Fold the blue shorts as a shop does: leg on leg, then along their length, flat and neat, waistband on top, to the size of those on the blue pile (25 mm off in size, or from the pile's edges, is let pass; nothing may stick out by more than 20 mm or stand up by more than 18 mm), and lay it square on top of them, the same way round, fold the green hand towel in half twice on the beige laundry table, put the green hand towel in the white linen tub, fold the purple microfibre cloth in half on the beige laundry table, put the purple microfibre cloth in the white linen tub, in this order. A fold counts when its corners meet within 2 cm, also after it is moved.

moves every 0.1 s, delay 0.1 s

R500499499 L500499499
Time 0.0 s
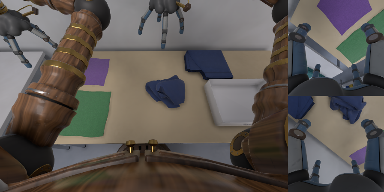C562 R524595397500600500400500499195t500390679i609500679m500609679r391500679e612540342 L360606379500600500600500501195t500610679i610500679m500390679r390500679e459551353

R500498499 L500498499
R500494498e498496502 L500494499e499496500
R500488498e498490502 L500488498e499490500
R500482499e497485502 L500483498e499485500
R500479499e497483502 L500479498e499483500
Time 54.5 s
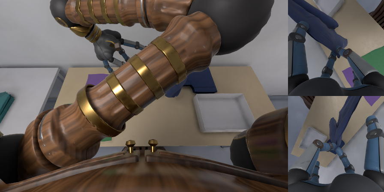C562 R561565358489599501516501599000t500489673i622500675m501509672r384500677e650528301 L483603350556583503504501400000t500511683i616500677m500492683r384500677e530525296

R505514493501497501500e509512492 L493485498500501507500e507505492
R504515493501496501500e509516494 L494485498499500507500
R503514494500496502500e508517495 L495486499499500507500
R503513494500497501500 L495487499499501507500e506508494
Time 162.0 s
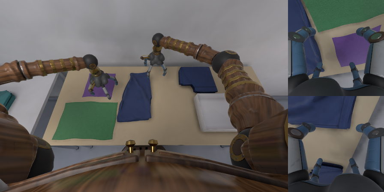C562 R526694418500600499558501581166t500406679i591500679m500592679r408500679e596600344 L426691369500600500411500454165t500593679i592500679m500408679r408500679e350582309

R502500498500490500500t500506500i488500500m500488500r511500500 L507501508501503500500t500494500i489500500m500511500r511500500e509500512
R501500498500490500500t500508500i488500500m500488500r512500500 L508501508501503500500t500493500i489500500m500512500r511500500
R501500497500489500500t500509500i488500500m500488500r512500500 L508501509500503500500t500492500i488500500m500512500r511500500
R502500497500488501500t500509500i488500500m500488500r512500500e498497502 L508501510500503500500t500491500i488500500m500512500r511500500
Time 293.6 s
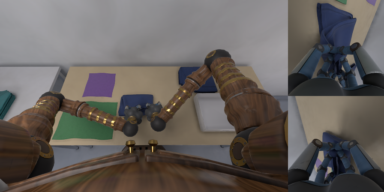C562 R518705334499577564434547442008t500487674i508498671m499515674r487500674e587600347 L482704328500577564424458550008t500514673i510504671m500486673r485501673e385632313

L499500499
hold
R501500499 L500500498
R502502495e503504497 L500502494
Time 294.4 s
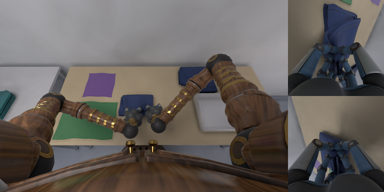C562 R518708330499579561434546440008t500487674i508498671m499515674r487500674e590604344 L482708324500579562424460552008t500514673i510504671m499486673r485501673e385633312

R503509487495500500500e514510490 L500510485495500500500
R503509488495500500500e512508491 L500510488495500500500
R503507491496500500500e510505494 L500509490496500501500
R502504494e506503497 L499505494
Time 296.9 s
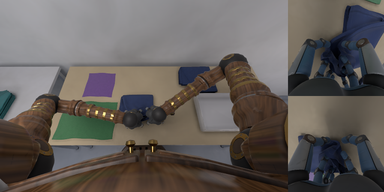C562 R520714321499596529434522428059t500461679i540500679m500540679r461500679e603601341 L482714315500595530425481563060t500540679i539500679m500461679r461500679e381632309

R503501489491500499500i501500500m500501500 L500501488491500500500i502500500r498500500
R503500487491500500500r499500500 L499501486491500500500
R503500485491500500500 L499501485491500500500e497501494
R504500484491500500500 L500500484492500500500e497502494
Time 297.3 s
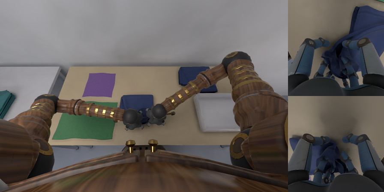C562 R521715316500599517434513426062t500459679i541500679m500541679r459500679e605598341 L482715310500598518425489565063t500542679i541500679m500459679r459500679e380631309

R504500484492500500500 L500500483493500499500
R503500484494500500500 L500500483493500500500
R503500484495500500500 L500500485494500500500
R503500485495500500500 L500500485495500500500
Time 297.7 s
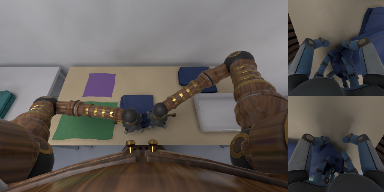C562 R522715309500600506434504425063t500459679i541500679m500541679r459500679e607597340 L482715303500600506425496566064t500542679i542500679m500459679r458500679e379633307

R503500486496500500500 L499500486496500500500
R503499488 L499500488
R502499492499500500500 L500500493499500500500
hold
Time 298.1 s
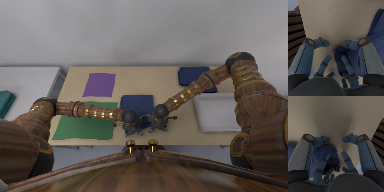C562 R523715303500600500434500425063t500459679i541500679m500541679r459500679e608598339 L481716297500600501425500566064t500542679i542500679m500459679r458500679e379633305

hold
hold
hold
hold
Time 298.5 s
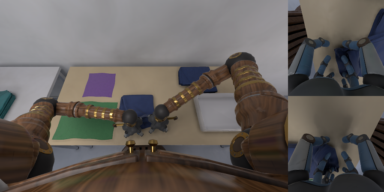C562 R524715302500600500434499425063t500459679i541500679m500541679r459500679e608598339 L482716296500600500425500566064t500542679i542500679m500459679r458500679e379633305

R500501500 L500500500
hold
R500500499
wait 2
R500499489 L498493495
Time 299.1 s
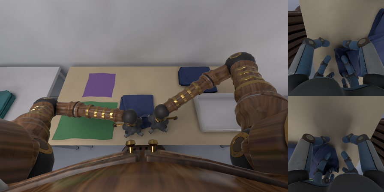C562 R523716303500600500434499425063t500459679i541500679m500541679r459500679e608598339 L482716297500600500425500566064t500542679i542500679m500459679r458500679e379633305

R501498479 L496485492
R502496480 L494479493e493495499
R503493485 L493477496e491494499
R506485490 L491477499
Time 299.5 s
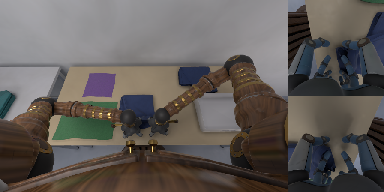C562 R524715297499600500434499425063t500459679i541500679m500541679r459500679e608601338 L480710295501600500425500566064t500542679i542500679m500459679r458500679e377632305

R508477493 L489478500
R510474496 L487481500
R513475498 L485484501
R514478501 L483486504
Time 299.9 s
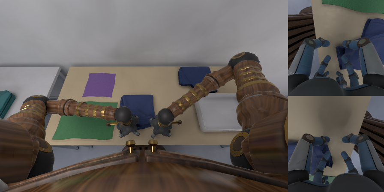C562 R527706294499600500434499425063t500459679i541500679m500541679r459500679e612596338 L475701295501600500425500566064t500542679i542500679m500459679r458500679e372627305

R514481504 L481487505
R515483507 L479488508
R516485510 L477488510e477479491
R517486513 L476490512e477479488
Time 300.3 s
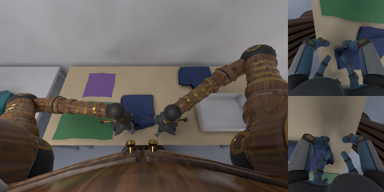C562 R534697295499600500434499425063t500459679i541500679m500541679r459500679e619585337 L467695298501600500425500566064t500542679i542500679m500459679r458500679e363619304

R518488516 L476492512
R518490518 L475494513
R519491518 L474495513
R518493519 L475496513
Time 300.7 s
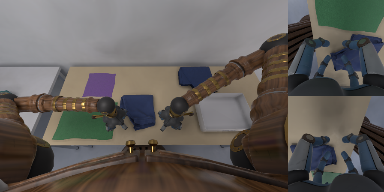C562 R541692302499600500434499425063t500459679i541500679m500541679r459500679e627572335 L456691304501600500425500566064t500542679i542500679m500459679r458500679e353609299

R516495518 L478498512
R509497511 L487499507
R503499503
hold
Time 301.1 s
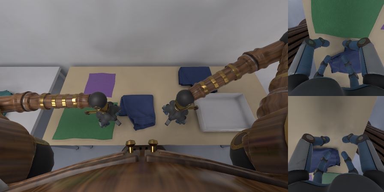C562 R548689310500600500434499425063t500459679i541500679m500541679r459500679e632562331 L447690309501600500425501566064t500542679i542500679m500459679r458500679e346600294

hold
hold
hold
Lt500503501i505500501m500496501r495500502
Lt500520505i525500506m500480505r479500505
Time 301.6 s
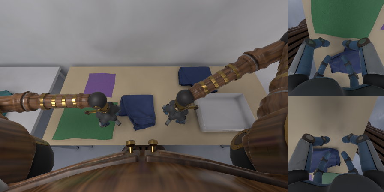C562 R548690310500600500434499425063t500459679i541500679m500541679r459500679e632562331 L447690309500600500425500566064t500542679i542500679m500459679r458500679e346600294

Lt500539505i567500500m500456505r441500503
Lt500553500i580500488m500443499r419500488
Lt500546495i571500475m500453495r432500480
Li534500483m500473494r461500482
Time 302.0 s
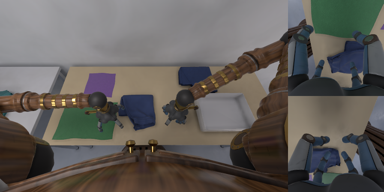C562 R548690310500600500434499425063t500459679i541500679m500541679r459500679e632562331 L447690309500600500425500566164t500591683i615500678m500408683r388500679e346600294

Lt500512497i516500489r484500490
Li510500492r486500489
Lt500501499i508500493r495500495
Lr494500495
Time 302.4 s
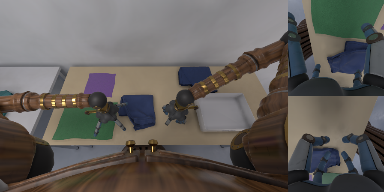C562 R548690310500600500434499425063t500459679i541500679m500541679r459500679e632562331 L447690309500600500425500566195t500611679i643500660m500391679r361500664e346600294

Rt500496501i506500502m500504501r494500502 Lr495500496
Rt500480505i532500506m500520505r479500505 Lr497500497
Rt500461505i567500499m500544505r441500503 Lr495500496
Rt500447500i588500480m500555499r419500488 Lr496500496
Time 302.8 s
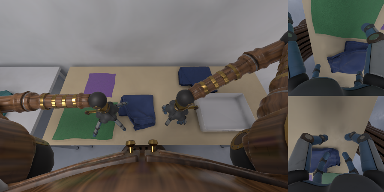C562 R548690310500600500434499425089t500445683i562500684m500554683r444500683e632562331 L447690309500600500425500566195t500610678i646500658m500390679r358500661e346600294

Rt500454495i564500478m500547494r432500480
Rr461500482
Rt500488497i515500489m500512497r484500490
Ri510500492r486500489
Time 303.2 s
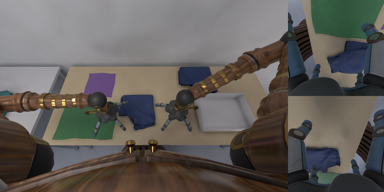C562 R548690310500600500434499425195t500392680i637500664m500607679r365500666e632562331 L447690309500600500425500566195t500610678i646500658m500390679r354500658e346600294

Rt500499500r495500495
Rt500501500r494500495
R501500500t500503500m500497501r494500494 L502500499t500497501m500503501
R501500502500499500500t500511503i496500503m500485505r495500496 L504500499t500490503i496500503m500513504r504500503
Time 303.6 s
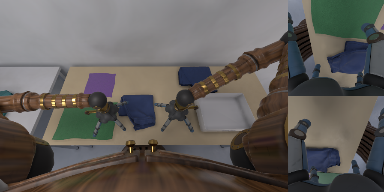C562 R548690310500600500434499425195t500390679i646500658m500610679r361500663e632562331 L447690309500600500425500566195t500610679i646500658m500390679r354500657e346600294

R502499503t500504500i501500500m500496500r494500495 L506500500500499500500t500495500i501500500m500505500r499500500
R502499504500499500500t500502499m500499498e503499498 L507500500t500498501i501500499m500503501r499500500
R503499505500498500500t500500498m500503497e505501496 L507499500500499500500t500491502i496500503m500514503r504500503
R503499505500498500500t500502499m500499499r498500498 L507499500t500498499i501500500m500501498r501500500
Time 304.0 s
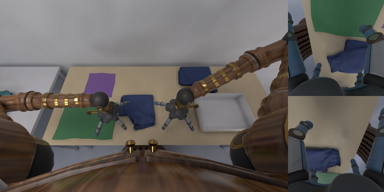C562 R549689311500600499436499423186t500396679i645500658m500603680r355500659e632561331 L450690309500600500424500565186t500604680i645500658m500398681r354500657e348602296

R503499505500498500500t500504500m500496500 L507500499500499500500t500500498
R503500506500498500500t500504500m500496500 L507500499t500501498m500495497
R503499506500498500500t500504500m500496500 L507500500501499500500t500497499m500502499
R503499506500497500500m500496500e503498497 L507500500t500495500
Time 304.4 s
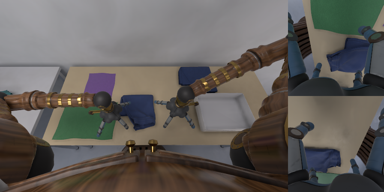C562 R550689314500600499438499421178t500401679i646500657m500599679r356500660e633559330 L453691309500600500423500564179t500599679i646500657m500401679r360500663e350604298

R503499507501497500500t500502500m500496500e506501495 L507500499500499500500t500495500m500504500
R503499507501498500500t500502500m500496500 L508500499m500504500
R503499507500498500500t500503500m500496500 L508500499500499500500m500504500
R503500508500497500500t500503500m500496500e504498497 L508501500500498500500t500498500m500504500
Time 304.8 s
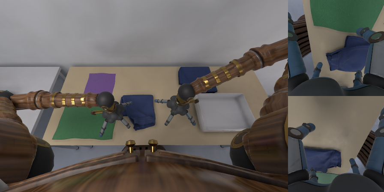C562 R551689318500600500441500419170t500405679i646500657m500594679r356500660e634558329 L456691310500600500422500563168t500594679i646500657m500406679r360500663e353607300

R503499508500497500500t500508500m500496500e506500495 L507501500t500498500m500504500
R504499507500497500500t500503500m500496500 L507500500500499500500t500497500m500504500
R504499508500497500500t500506500m500496500 L508500500t500492500m500504500
R504499509500497500500t500501500m500496500e503498497 L508501499500499500500t500497500m500505500
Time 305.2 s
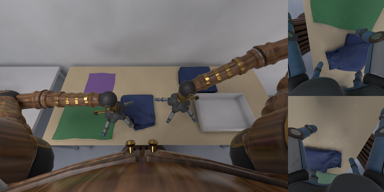C562 R553689322500600499445499416159t500411679i646500657m500589679r356500660e636556328 L459691310500600500421500561160t500591679i646500657m500411679r360500663e355610302

R503499509501497500500t500506500m500496500e505500496 L508502499500498500500t500494500m500505500
R504499509501497500500t500504500m500496500e500497499 L508501499t500494500m500505500
R504499509500497500500t500506500m500496500e501496499 L507501500501499500500t500491500m500505500
R503499509500497500500t500506500m500496500e503501497 L507501500m500505500
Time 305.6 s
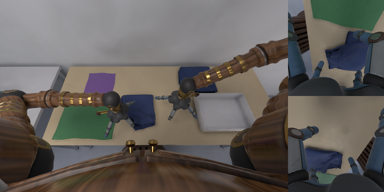C562 R555688326500600500450500414148t500416679i646500657m500585679r356500660e637555326 L463692310500600500420500559146t500582679i646500657m500417679r360500663e359613304

R503499508500497500500t500508500m500495500e503501497 L507501499500499500500t500494500m500505500
R504499508500497500500m500495500 L507501499500498500500t500501500m500505500
R504499509500497500500t500506500m500495500 L507501500t500497500m500505500
R503499509501497500500m500495500 L507502500500499500500t500499500m500505500
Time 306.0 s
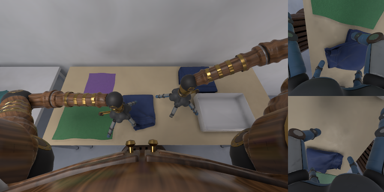C562 R556688330500600499454499411134t500425679i646500657m500579679r356500660e638554325 L466692310500600500418500558135t500577679i646500657m500423679r360500663e362615305

R503498509501497500500t500505500m500495500 L507502499500499500500t500494500m500505500
R504498509500497500500t500502500m500495500e502499498 L507501499500499500500m500505500e506508500
R503499507500497500500t500503500m500495500e504502497 L505501499m500504500
Rm500495500e503503498 Lt500497500m500505500
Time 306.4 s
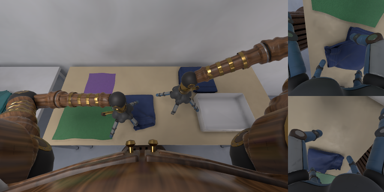C562 R558688335500600499458499409124t500429679i646500657m500573679r356500660e638552325 L469694310500600500417500556124t500572679i646500657m500428679r360500663e365619306

Rt500507499i498500502m500491499r499500499 Lt500490499i494500505m500515499r497500497
Rt500500499i500501500m500498500r498500498 L500499499t500498500i500501500m500501500r494500494
Rt500498500i501500500r497500497 Li501500499r495500496
Lt500504500
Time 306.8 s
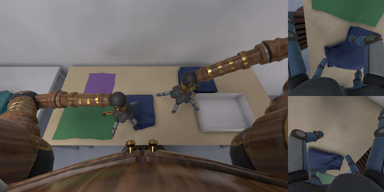C562 R558688335500600499459499409115t500433678i645500658m500567679r357500660e639553324 L469693310500600500417500556111t500566679i644500659m500436679r361500663e366619307

Rr496500496 Lm500497500r495500496
R500499500t500503500m500498500r497500497 L500500499t500499500m500501500r496500496
R502499503500499500500t500505499i499500500m500492499r498500498 L503501499500499499500t500495499i499500501m500508499r498500498
R503499507500498500500t500502500i500500499m500498500r497500497 L505502499t500498500i501500500m500502500r498500498
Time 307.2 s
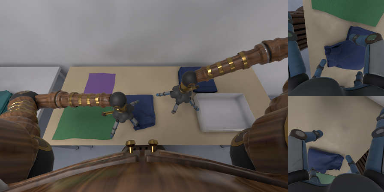C562 R558688335500600499459499409115t500432679i645500658m500568679r357500661e639553324 L470694310500600500417500556116t500568679i646500658m500432679r357500660e366619307

R503499509500497500500t500502500m500497500 L506502500500498500500t500498500m500503500
R503499509500497500500t500510499i501500499m500487498r499500499 L506502500t500490499i496500503m500513498r499500499
R503499508500497500500t500502500i505500495m500498500r496500496e500499500 L506503499501499500500t500498500i499500500m500502500r497500497
R503499508500497500500t500504501m500497501e504504497 L506503499501499500500t500496501m500503501
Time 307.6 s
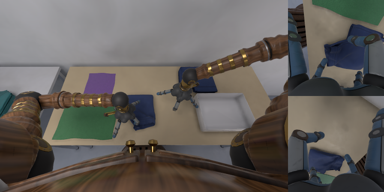C562 R560688340500600499463499407098t500440678i640500663m500558678r359500662e638551325 L472695310500600500416501554099t500560678i642500661m500442678r358500661e368622307

R503499507500497500500t500504500i505500496m500494500r496500496 L506503499500499500500t500496500i504500496m500506500r497500497
R503499508501497500500t500512498i501500499m500482497r500500499 L506503499500499500500t500488498i501500499m500517497r501500500
R503499508501497500500t500503500i505500495m500497500r495500496 L505504499500498500500t500497500i506500495m500502500r496500496
R503498507500498500500t500503500i504500496m500496500r494500495 L505505500t500497500i506500495m500504500r495500495
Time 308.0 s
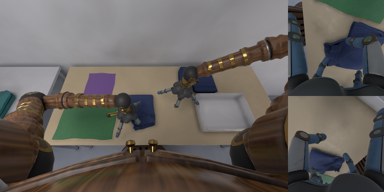C562 R562688344500600499467499405081t500447678i640500663m500548677r361500664e639551324 L475697310500600500415500553082t500553678i639500664m500452677r361500664e371624308

R502498506500498500500t500510498i502500498m500488497r497500497 L505505500500499500500t500490498i503500497m500513497r496500497
R502499507500497500500t500503501i506500495m500499501r496500496 L505505499t500496501i503500497m500502501r493500494
R503499507500497500500t500498501m500502501 L505505499501499500500t500501501m500498501
R503499506t500502500i504500496m500496500r500501500 L505505499501498500500t500497500i499500500m500504500r497500498
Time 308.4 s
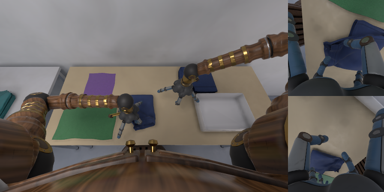C562 R563688347500600499471499404073t500452678i642500662m500544677r356500659e638549324 L478699310500600500414500551073t500548678i644500659m500456677r357500660e373626308

R502499505501498500500t500502500i503500497m500500501r499500499e501504499 L504505499t500498500i501500499m500500501r498500498
R502499505t500504501m500498501r499500499e504506497 L504505499t500497499i501500500m500504499r499500499
R502499505500498500500t500503501e500504500 L505506499500499499500t500488496i497500503m500516494r504500503
R501499504500498500500t500504500e499502501 L504506499t500497501i501500500m500503501r499500499
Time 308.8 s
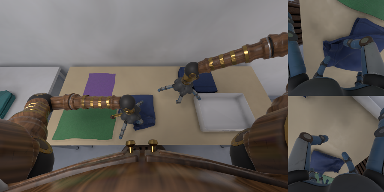C562 R564687350500600499474499403071t500453679i646500658m500544679r355500658e639550323 L480701311500600500413500550068t500546678i646500658m500458677r355500658e376628308

R501499504t500506498i498500502m500491497r502500502 L503505499500499500500t500500502
R501499503500499500500t500501500i501500500m500499500r499500500 L503505499500499500500t500501503m500497504
L503505500500499500500t500497501r499500499
Rt500499501 L503505499500499500500t500495500m500505500
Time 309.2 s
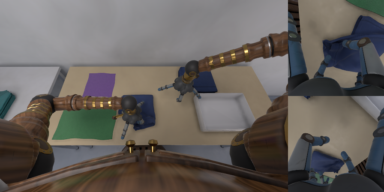C562 R565687352500600499476499403063t500458678i646500657m500540678r354500657e639550323 L482704311500600500412500548061t500542679i644500659m500461679r354500658e377630308

R499499499 L504505499t500494500
L503505499500499500500t500495498i501500499m500508497r501500501
Rm500501500 L503505499t500486494i498500502m500520491r506500505
L502505499500499500500t500496500i501500498m500502500r499500500
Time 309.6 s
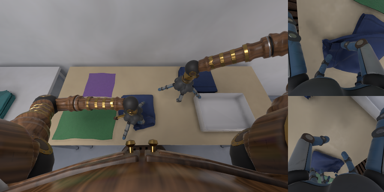C562 R565687352500600499476499403065t500457679i646500658m500542679r355500659e639550323 L483706311500600500412500547046t500534678i644500659m500469677r355500658e379632308

L501502499t500493498i500500499m500508497r502500501
L500500499t500505503i503500497m500492505r497500497
Lt500499500i504500496m500502500r499500499
Lt500504502i505500496m500493503r497500498
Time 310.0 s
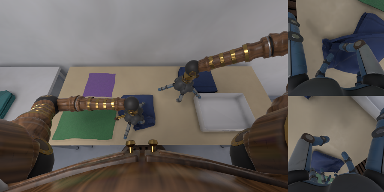C562 R565687352500600499476499403066t500457679i646500658m500543679r356500659e639550323 L484708311500600500411500546036t500529677i641500662m500474677r356500659e380633308

Li505500496m500495502
hold
Lt500501501i503500497
R499499499
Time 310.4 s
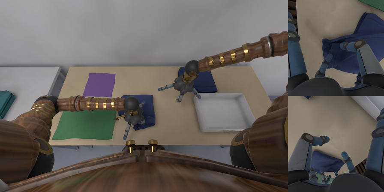C562 R565687352500600499476499403066t500457679i646500658m500543679r356500659e639550323 L484708311500600500411500546043t500532678i645500659m500469679r353500657e380633308

hold
hold
L500505499
L500511499
L500515500
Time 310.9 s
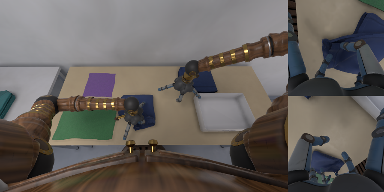C562 R565687352500600499476499403066t500457679i646500658m500543679r356500659e639550323 L484708311500600500411500546044t500532679i646500658m500469679r354500657e380633308

L500517500
L500516499
L500512499
L500506499
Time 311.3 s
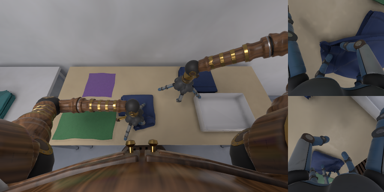C562 R565687352500600499476499403066t500457679i646500658m500543679r356500659e639550323 L484716311500600500411500546044t500532679i646500658m500469679r354500657e381634307

hold
hold
Lt500497500m500502500
Lt500493497i498500502m500509496r502500502
Lt500487494i492500506m500519491r506500505
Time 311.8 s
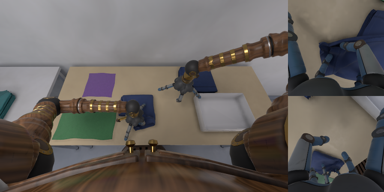C562 R565687352500600499476499403066t500457679i646500658m500543679r356500659e639550323 L484717311500600500411500546043t500531679i646500658m500469679r354500657e381635307

Lt500486493m500521489r508500507
Lt500489494i492500506m500517491r508500506
Lt500488494i492500506m500516491r508500506
Lt500489494i492500505m500515491r508500506
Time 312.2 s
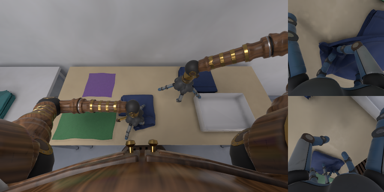C562 R565687352500600499476499403066t500457679i646500658m500543679r356500659e639550323 L484717311500600500411500546006t500516672i638500664m500490668r361500664e381635307

Lt500488494i492500505m500514491r508500505
Lt500486492i492500505m500517489r508500505
Lt500486493i492500505m500516492r507500504
Lt500489496i491500505m500511497r508500505
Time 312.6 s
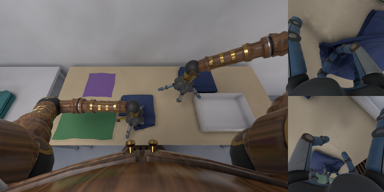C562 R565687352500600499476499403066t500457679i646500658m500543679r356500659e639550323 L484717311500600500411500546000t500513673i628500670m500494667r372500671e381635307

Lt500491497i491500504m500507499r507500504
Lt500490496i493500503m500506499
Lt500492497i504500498m500502501r496500497
Lt500497502i529500482m500490506r475500482
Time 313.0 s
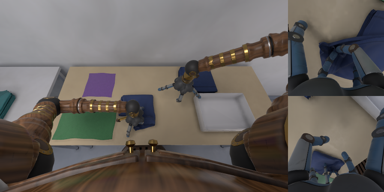C562 R565687352500600499476499403066t500457679i646500658m500543679r356500659e639550323 L484717311500600500411500546000t500514676i617500676m500494672r379500675e381635307

Lt500492498i524500486m500498501r480500486
Lt500487493i507500496m500509494r494500496
Lt500488493i493500505m500513492r508500505
Lt500488492m500514491r508500506
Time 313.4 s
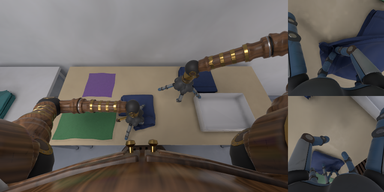C562 R565687352500600499476499403066t500457679i646500658m500543679r356500659e639550323 L484717311500600500411500546001t500509677i640500663m500489675r361500663e381635307

Lt500480486i493500505m500525482r508500505
Lt500476482i492500505m500531476r508500505
Lt500475482i492500505m500532475r508500505
Lr508500504
